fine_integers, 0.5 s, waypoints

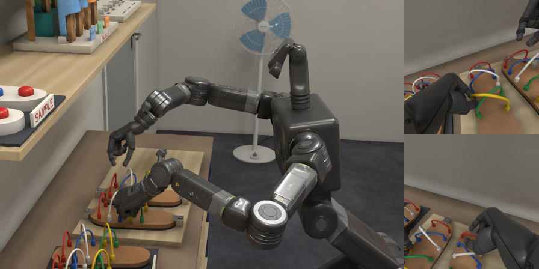R 625 74 152, 7 46 -88, 99 -15 0, 9, tips 15 30 124, 15 64 126, 6 44 74, -10 40 66, -22 39 59. L 581 253 68, 2 -35 -93, -100 1 -2, 0, tips 16 -38 125, 17 -52 126, 7 -44 70, -10 -41 63, -21 -40 57. Base. Camera 468 1746 911, -6 -93 -37, -100 5 3
62478,7393,15179,-21033,-18088,-5203,944,1486,2955,12436,1509,6448,12552,627,4350,7403,-969,3999,6570,-2167,3950,5911,58083,25257,6752,20172,-20458,3923,0,1577,-3762,12538,1716,-5218,12589,653,-4392,7024,-965,-4093,6259,-2098,-3969,5664,0,0,0

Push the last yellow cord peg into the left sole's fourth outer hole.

62521,7466,15175,-21034,-18088,-5198,946,1479,2969,12434,1491,6462,12571,617,4374,7368,-972,3991,6570,-2144,3950,5890,57958,25168,6354,20161,-20410,3625,52,1610,-4943,12181,1852,-4097,12194,652,-4392,7013,-974,-4108,6262,-2142,-3981,5712,-7,8,6
